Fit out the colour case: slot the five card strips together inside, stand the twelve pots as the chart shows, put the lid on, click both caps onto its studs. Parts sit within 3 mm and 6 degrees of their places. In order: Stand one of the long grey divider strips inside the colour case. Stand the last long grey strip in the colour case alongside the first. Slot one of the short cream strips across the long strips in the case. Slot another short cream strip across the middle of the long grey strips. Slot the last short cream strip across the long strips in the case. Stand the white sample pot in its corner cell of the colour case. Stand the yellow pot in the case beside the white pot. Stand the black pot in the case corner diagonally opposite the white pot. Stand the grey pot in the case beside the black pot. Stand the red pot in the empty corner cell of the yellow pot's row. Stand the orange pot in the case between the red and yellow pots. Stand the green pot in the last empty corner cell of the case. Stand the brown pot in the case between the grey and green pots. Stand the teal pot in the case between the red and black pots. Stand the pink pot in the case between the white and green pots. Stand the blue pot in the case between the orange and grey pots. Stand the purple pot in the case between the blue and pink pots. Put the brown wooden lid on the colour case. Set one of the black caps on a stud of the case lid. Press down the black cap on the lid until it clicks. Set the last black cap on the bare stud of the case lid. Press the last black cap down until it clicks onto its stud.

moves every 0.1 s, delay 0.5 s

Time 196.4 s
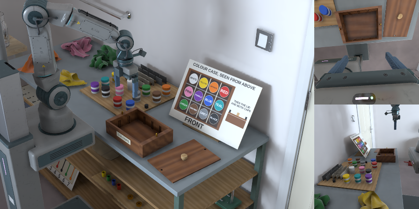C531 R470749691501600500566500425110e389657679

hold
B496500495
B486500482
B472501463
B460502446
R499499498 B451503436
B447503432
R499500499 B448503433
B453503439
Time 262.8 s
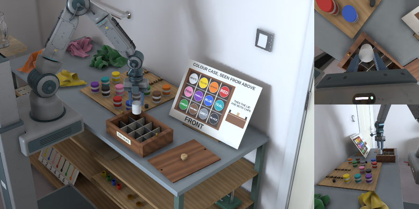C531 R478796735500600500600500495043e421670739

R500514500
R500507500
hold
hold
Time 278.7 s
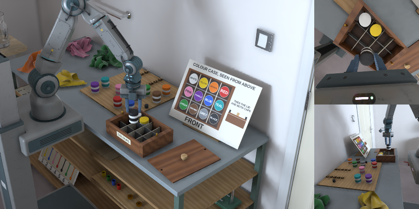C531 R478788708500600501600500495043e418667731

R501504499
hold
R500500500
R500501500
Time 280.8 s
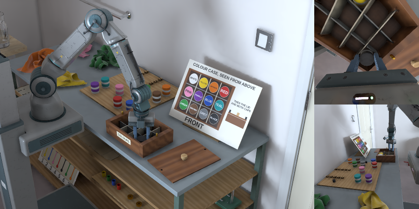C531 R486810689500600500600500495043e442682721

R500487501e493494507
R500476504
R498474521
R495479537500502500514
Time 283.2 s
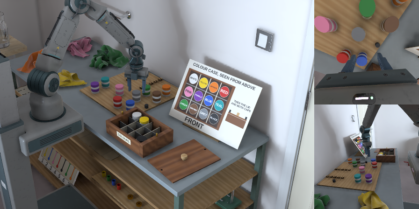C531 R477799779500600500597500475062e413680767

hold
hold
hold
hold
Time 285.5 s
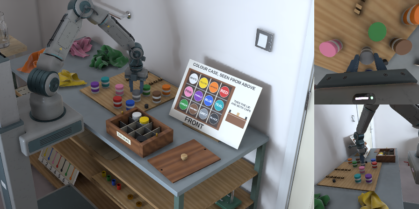C531 R476809793500600500596500473043e414689776

R501493448
R500498447
R500500447e504491480
R500500447
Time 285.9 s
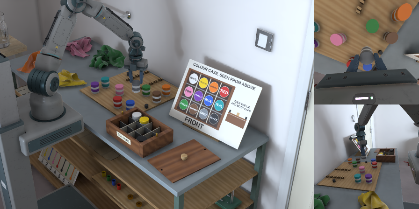C531 R476792787500600500596500473043e408679769

R500500447
R500500446
R501500446
R501500447
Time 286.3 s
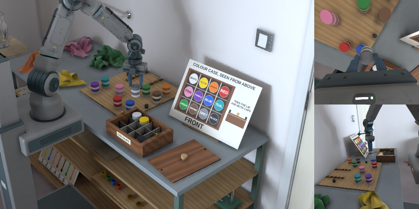C531 R476787762500600500596500473043e409671755

R500500447
R500500447e511499482
R500500447e512501483
R501502448e514502482
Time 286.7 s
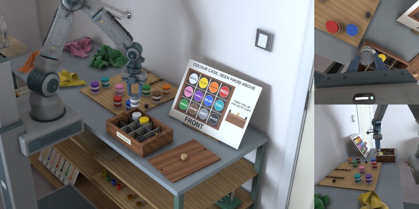C531 R476788739500600500596500473043e413669745

R501504451500500500500e516504482
R500510465e517506488
R500514481
R500511494
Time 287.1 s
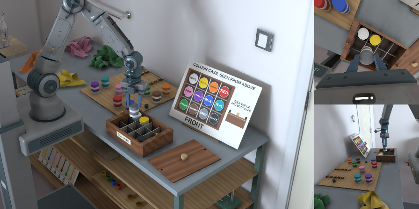C531 R477787719500600500596500473043e416668739

hold
hold
hold
R500507500
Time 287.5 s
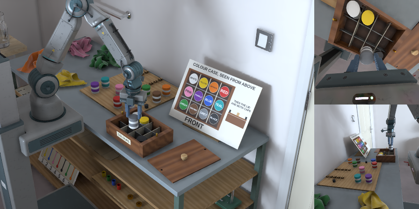C531 R477790700500600500596500473043e423669732

R500515500
R500522500
R500524500
R500525500
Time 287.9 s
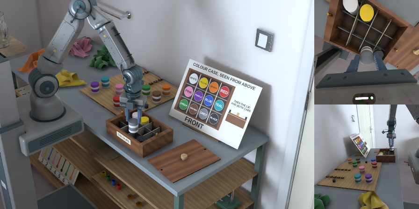C531 R477793698500600500596500473043e425671731

R500524500
R500519500
R500513500
R500506500
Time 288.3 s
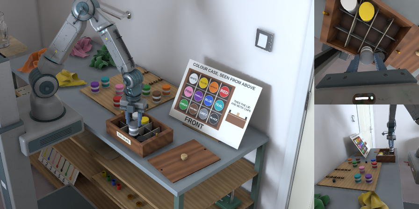C531 R477798698500600500596500473043e429673731

R500502500
hold
hold
R500500500500500500510
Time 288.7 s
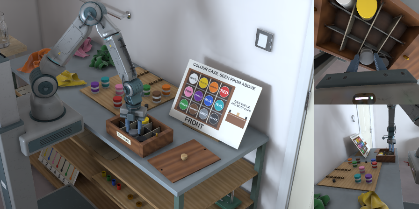C531 R477808698500600500596500473043e436678729

R500500500500500500505
hold
hold
R500493501
R500480502e486491507
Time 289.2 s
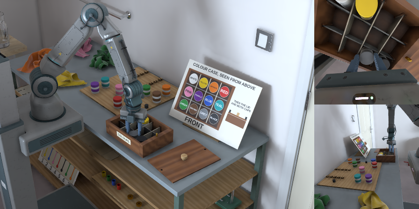C531 R477810698500600500596500473043e437679729

R496474512500503500500e477486514
R490476530500509500500e471485521
R485485544500514500514e470487527
R483493549500517500500
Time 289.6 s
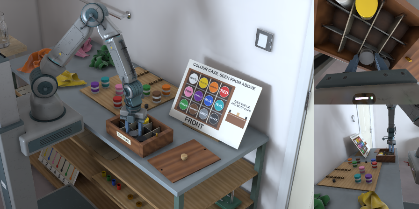C531 R477810698500600500596500473048e436678729

R483499550500519500500
R483500550500519500500
R483500550500519500500
R483500549500519501500e476501529
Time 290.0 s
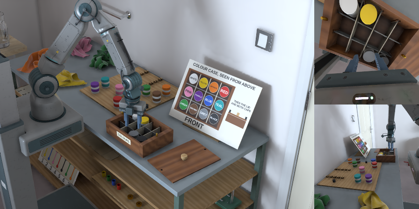C531 R474800706500600500594500465049e425672737

R484500549500519501500e475503529
R484500550500519500500e474503527
R483500550500519500500e473504525
R483500550500519500500e473506525
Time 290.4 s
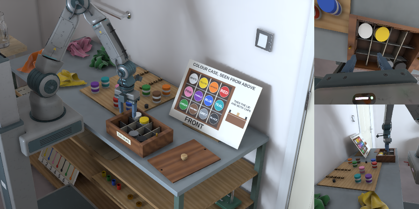C531 R468799725500600500583500444062e417671746

R484501549500519500500e473508525
R484503549501519500500e474509525
R486507542501515500500
R489511531500508500500
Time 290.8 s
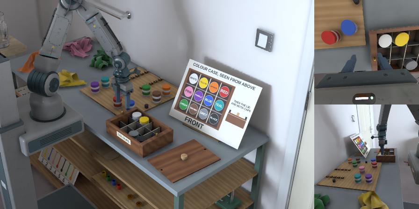C531 R460799749500600500561500421062e403672760

R494511518500503500500
R498506507
hold
hold
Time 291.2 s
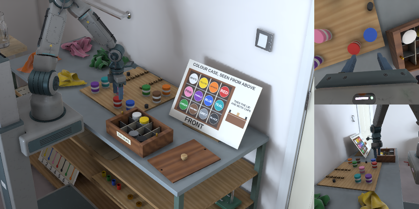C531 R453799767500600500540500409062e395675768

hold
hold
R501509499
R502517498
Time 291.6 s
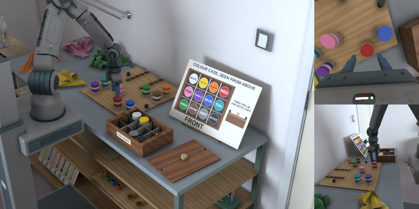C531 R450803776500600499533499406062e392678774

R502519499
R501514499
R500508500
hold
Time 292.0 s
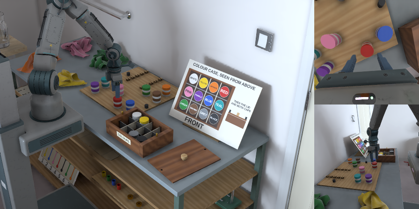C531 R450804776500600500533500406062e393679774

R500500500
R500499499500500500476
hold
R500500500
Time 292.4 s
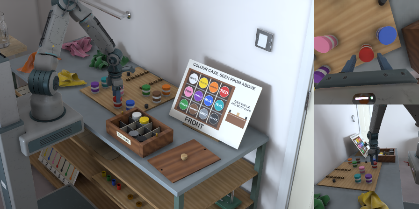C531 R451810776500600500533500406062e397682776

hold
R500498500500500500493
R500486500500500500504
R501472499e484487489
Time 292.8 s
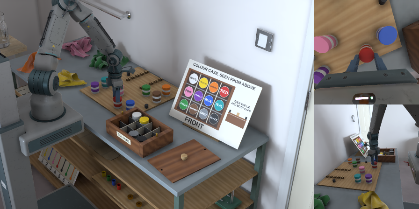C531 R451811776500600500533500406043e397682777

R504459494500501500500e481481482
R510454487500503500500e484480478
R519461475500505500500e496484479
R527473465500507500500e510492484
R532486459500507501500e522498490
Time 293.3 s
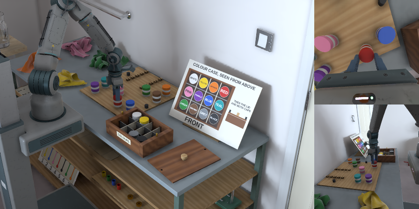C531 R451805776500600500533500406043e394679774

R534494457500507500500e529503494
R534499456500507500500e533506496
R534500455500507500500e535508496
R534500455500507500500
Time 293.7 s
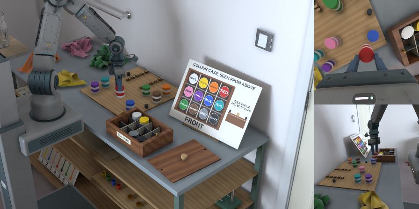C531 R456790768500600500529500404043e390673767

R535500456499507499500
R534500456499507499500
R534500456500507500500e537514490
R534500456500507500500e537516488
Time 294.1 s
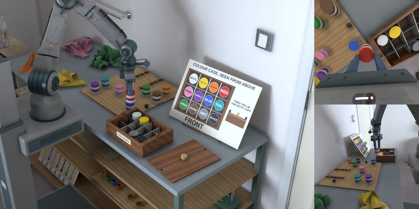C531 R473787748499600501517501401043e406674763

R534500456500507500500e536517485
R534501457500507499500e536518483
R532503459500506499500
R523510470
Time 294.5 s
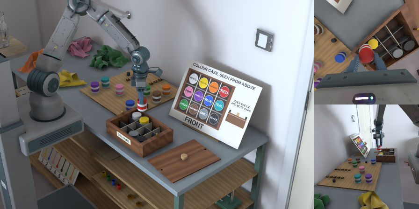C531 R486787731500600500508500400043e417678760

R513515483
R505511494
R501504498500501500500
hold
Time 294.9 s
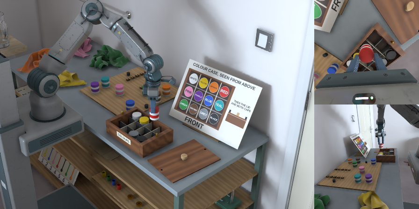C531 R500788713500600500498500400043e433685754

hold
R500507500
R499515500
R499522500
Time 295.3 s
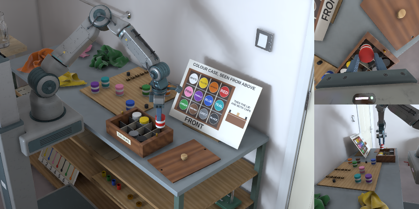C531 R505793706500600500496500400043e442691749

R500524500
R500525500e510514503
R500524500
R500520500
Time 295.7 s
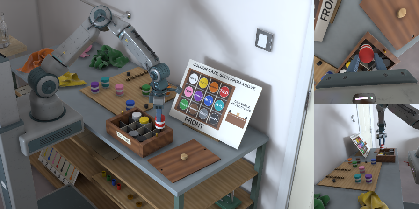C531 R505796706500600500495500400043e443692749

R500514500
R500507500
hold
hold
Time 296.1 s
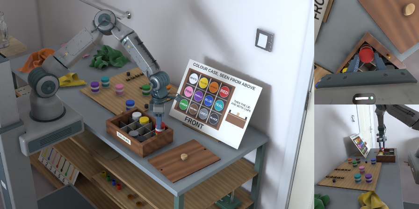C531 R505806706500600500495500400043e448697750

hold
R500500500499500500510
R500500500499500500505
hold
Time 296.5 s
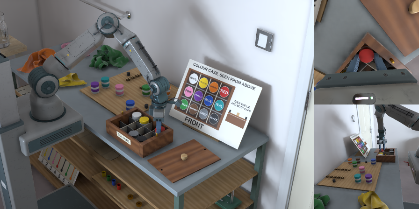C531 R505810706500600500495500400043e449699749

R500500500
hold
hold
R500492501
R500479503
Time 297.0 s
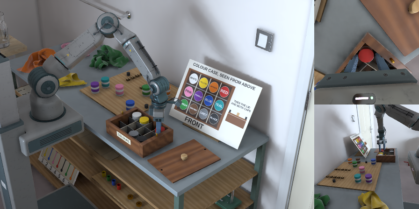C531 R505810706500600500495500400048e449699750

R501473515500499500500
R503477534
R505486549500498500514
R506493555500497500500e484501527
